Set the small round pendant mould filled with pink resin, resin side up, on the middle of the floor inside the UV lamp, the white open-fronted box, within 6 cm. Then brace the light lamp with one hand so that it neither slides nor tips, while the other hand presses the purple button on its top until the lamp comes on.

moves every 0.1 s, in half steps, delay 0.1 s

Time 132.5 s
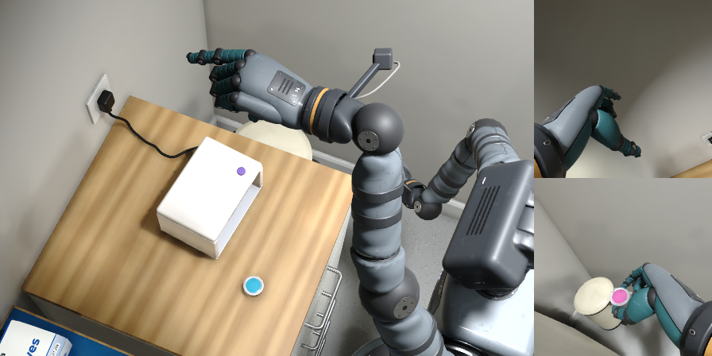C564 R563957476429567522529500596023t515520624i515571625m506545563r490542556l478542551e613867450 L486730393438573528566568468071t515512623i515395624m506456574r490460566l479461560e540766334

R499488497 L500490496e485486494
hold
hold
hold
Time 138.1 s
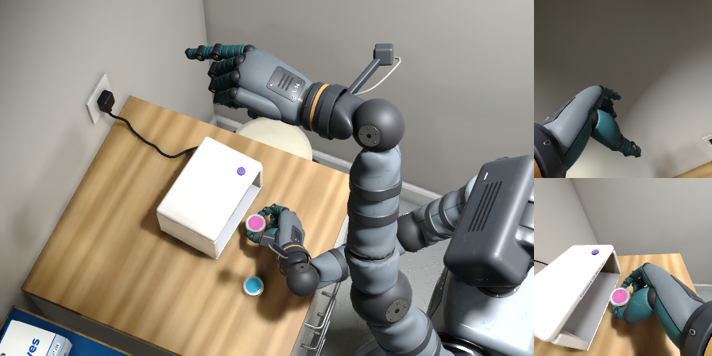C564 R496901417435567535547499588023t515520624i515570625m506545563r490542556l478542551e574881405 L486728393438573529566568468071t515512623i515395624m506456574r490460566l479461560e539765333

hold
hold
hold
hold
R503500499
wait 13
R486504508
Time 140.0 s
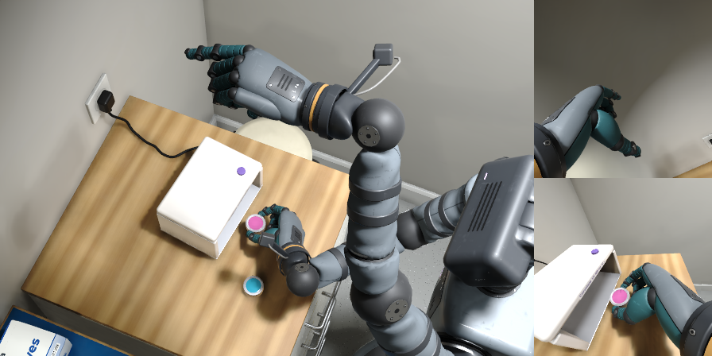C564 R496901417435568535547499588023t515520624i515570625m506545563r490542556l478542551e574881406 L486728393438573529566568468071t515512623i515395624m506456574r490460566l479461560e539765333

R469512519e476486510
R458518527e466478515
R453518531e460470519
R455516527497498501500e458468518
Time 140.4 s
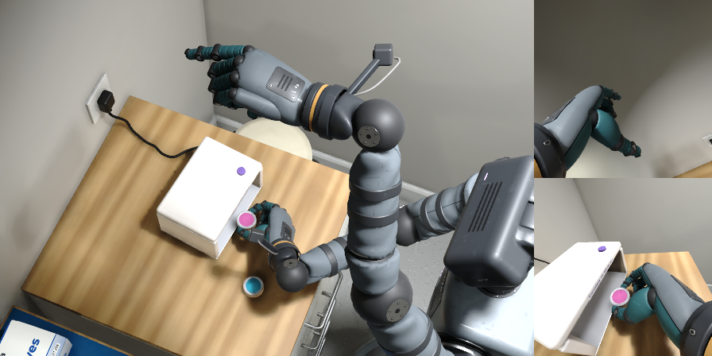C564 R488904422435567535547499588023t515520624i515570625m506545563r490542556l478542551e567877408 L486728393438573529566568468071t515512623i515395624m506456574r490460566l479461560e539765333

R459514525e463470513
R471512518e469476506
R482508511500500500500e478482502
hold
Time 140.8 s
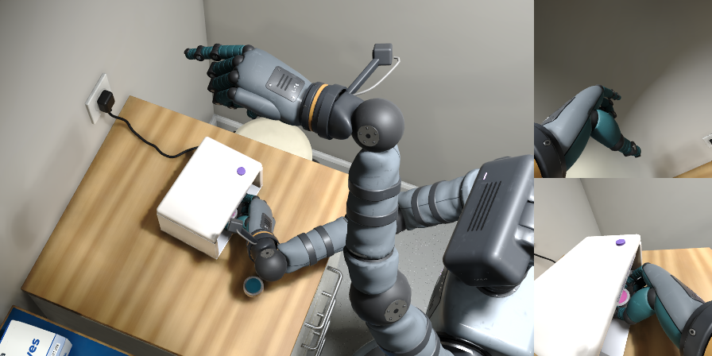C564 R480908427435568534547500588023t515520624i515570625m506545563r490542556l478542551e561871410 L486728393438573529566568468071t515512623i515395624m506456574r490460566l479461560e539765333

R500500500t500509499r499501499
hold
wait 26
Li501500500m500500503r500500501
Li502500500m499499518r500502510l500500502
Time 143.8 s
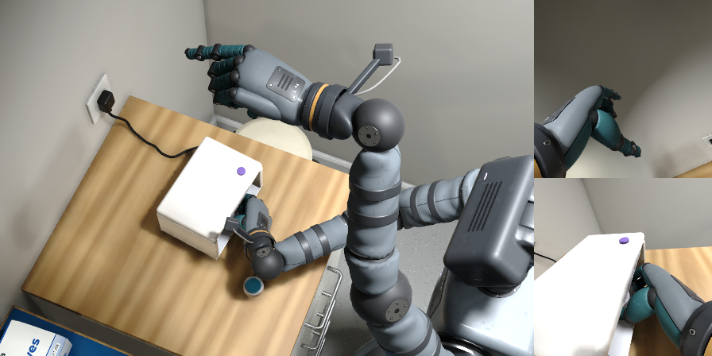C564 R479908427435568534547500588023t515520625i516570625m506545563r489543556l478542551e561871410 L486728393438573529566568468071t515512623i515395624m506456574r490460566l479461560e539765333

Li504499500m498480540r498492536l501500523
Li505499500m498450544r497464553l498479545
Lm499442529r495437542l491445541
Lm500458509r498448518l492441519
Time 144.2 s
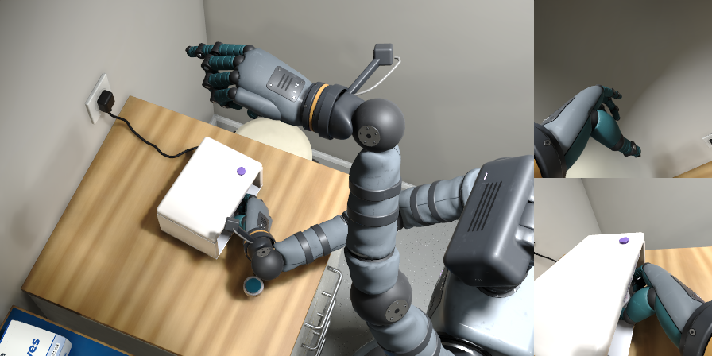C564 R479908427435568534547500588023t515520625i516570625m506545563r489543556l478542551e561871410 L486728393438573529566568468088t515512623i520394624m504423622r487440615l478452598e539765333

Lr501473501l495458497
Lr502487498l500483494
Ll501493496
Lm500499500r500495499
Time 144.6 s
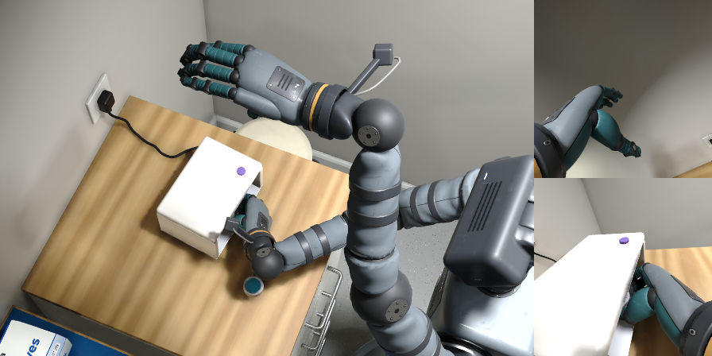C564 R479908427435568534547500588023t515520625i516570625m506545563r489543556l478542551e561871410 L486728393438573529566568468096t515512623i521394624m504394625r488396623l471398604e539765333

Rt500508499i501491498
Rt500503499i501496499
Rt500499500i500501500
Rt500499500i500501500
Rt500499500i500502500
Rt500498500i500502500
Rt500496500i500505500m500500501r500500501
Rt500490500i500510500m500499505r500499502l500500503
